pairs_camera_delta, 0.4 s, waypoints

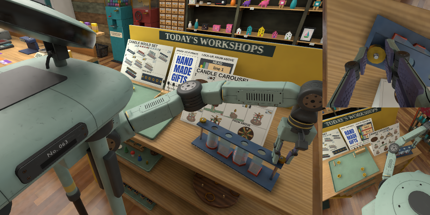R 416 171 646, 1 83 56, -94 -19 30, 27. Base. Camera 652, -2 -83 -56

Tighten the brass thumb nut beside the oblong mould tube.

position x=+0 y=+0 z=+0 rotation rx=+0.0 ry=-0.8 rz=-0.5 grip=+17 | base forward=+0 left=+0 turn_left=+0.0
